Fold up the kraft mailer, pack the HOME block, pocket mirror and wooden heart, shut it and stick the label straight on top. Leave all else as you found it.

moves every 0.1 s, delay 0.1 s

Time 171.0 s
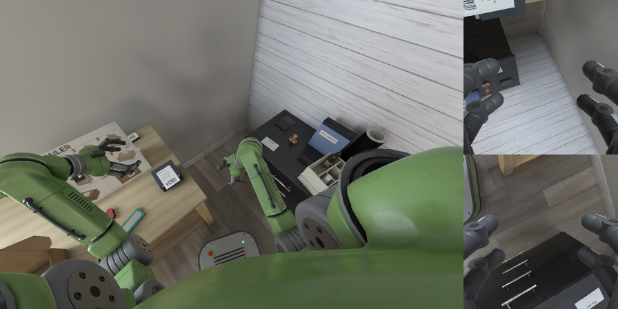C557 R498667331473595517472475593075t519454647i518546647m482546647r482454646e543628250 L403622325525572564437462567075t519546647i518454647m482454646r482546646e429626241 E483557

B540446456
B539448458
B536451461
B533456465
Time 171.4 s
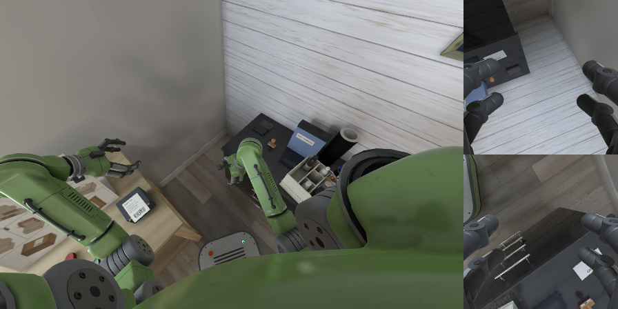C557 R498667330473595517472475593075t519454647i518546647m482546647r482454646e543628249 L403622325525572564437462567075t519546647i518454647m482454646r482546646e428626240 E483557

B529462469
B524469474
B519476480
B513483486
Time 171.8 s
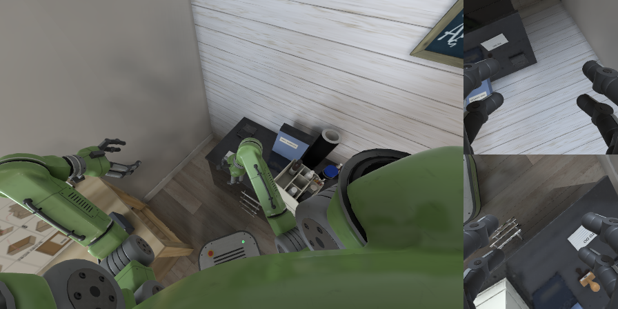C557 R497667330473595517472475593075t519454647i518546647m482546647r482454646e543627249 L402622324525573564437462568075t519546647i518454647m482454646r482546646e429626241 E483557

B508490492
hold
hold
hold
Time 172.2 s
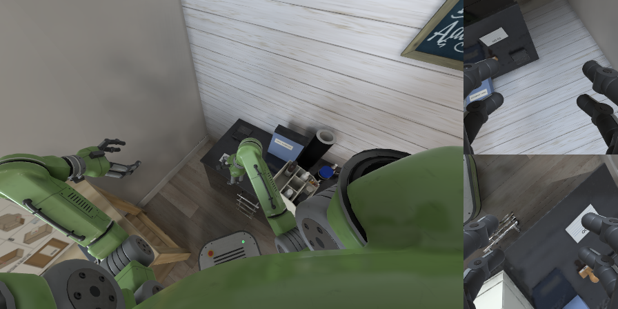C557 R497667330473595517472475593075t519454647i518546647m482546647r482454646e545627251 L402622325525572564437462567075t519546647i518454647m482454646r482546646e430626244 E483557

hold
hold
hold
hold
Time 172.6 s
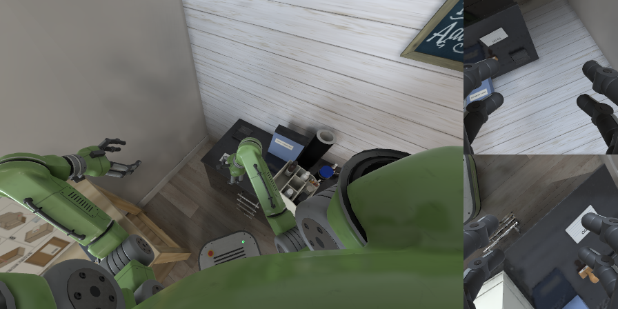C557 R498667331473595517472475593075t519454647i518546647m482546647r482454646e546628252 L403622325525572564437462567075t519546647i518454647m482454646r482546646e431626245 E483557

hold
hold
hold
E501500
